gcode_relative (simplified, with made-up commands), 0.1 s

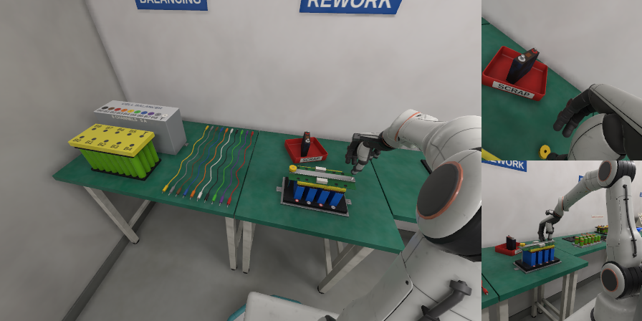R 670 -150 95, -1 0 -100, 100 -1 -1, 39, tips 21 36 177, 33 96 178, 9 97 178, -14 57 93, -30 55 85. Base. Camera 23 174 626, 72 16 -67, 22 -98 0

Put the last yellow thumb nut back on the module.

G91 G1 X0.2 Y-1.7 Z-12.5 A0.0 B0.0 C0.0 S38.9
